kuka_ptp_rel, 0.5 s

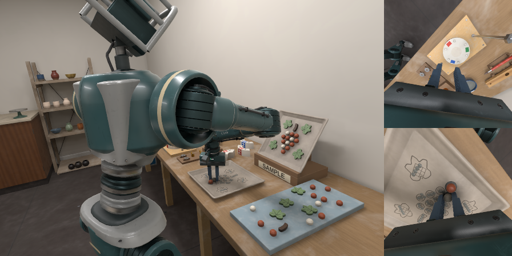R joints 72 11 -105 86 -107 71 50, 410 7 18, 0 1 -100, -50 87 1, 19. L joints 88 43 -84 40 86 -92 97, 590 460 222, 1 -1 -100, 99 17 1, 30. Torso joints 430. Base. Camera -327 -569 528, 70 66 -27, 66 -75 -8

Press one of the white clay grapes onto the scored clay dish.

R: PTP_REL {A1 0.16, A2 -0.02, A3 -0.01, A4 0.21, A5 -0.06, A6 0.23, A7 0.25}
R: GRIP(34.0)
L: PTP_REL {A1 -0.01, A2 0.09, A3 0.00, A4 0.19, A5 0.00, A6 0.02, A7 0.10}
